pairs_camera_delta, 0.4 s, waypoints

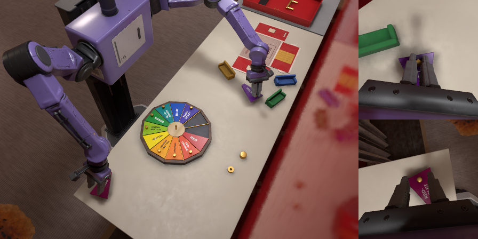R -322 263 967, -23 78 58, -83 -47 29, 38. L 384 -129 1249, 9 86 50, -98 17 -12, 12. Base. Camera 1029, 0 -54 -84

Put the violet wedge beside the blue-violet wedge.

R: position x=-1 y=+0 z=+0 rotation rx=+0.0 ry=+0.0 rz=+0.0 | L: position x=-84 y=-23 z=-64 rotation rx=+0.5 ry=-8.2 rz=-12.2 grip=-12 | base forward=+0 left=+0 turn_left=+0.0
